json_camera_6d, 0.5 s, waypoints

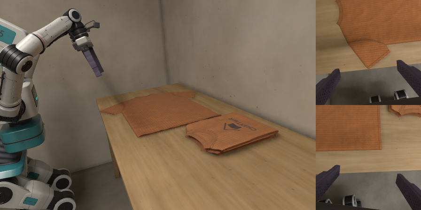R -277 -157 1006, 38 87 32, 17 27 -95, 128. L -428 -266 1374, 40 82 41, 37 26 -89, 128. Base. Camera 1284, -10 -94 -32
{"right": {"position": [-0.277, -0.157, 1.006], "rotation": [0.909, -0.414, 0.048, 0.175, 0.275, -0.945], "gripper": 0.128}, "left": {"position": [-0.428, -0.266, 1.374], "rotation": [0.838, -0.506, 0.205, 0.374, 0.258, -0.891], "gripper": 0.128}, "base": [0.000, 0.000, 0.000]}

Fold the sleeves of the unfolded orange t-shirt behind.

{"right": {"position": [-0.203, -0.188, 0.936], "rotation": [0.829, -0.525, -0.193, -0.015, 0.324, -0.946], "gripper": 0.128}, "left": {"position": [-0.382, -0.318, 1.368], "rotation": [0.745, -0.665, 0.059, 0.320, 0.278, -0.906], "gripper": 0.128}, "base": [0.000, 0.000, 0.000]}
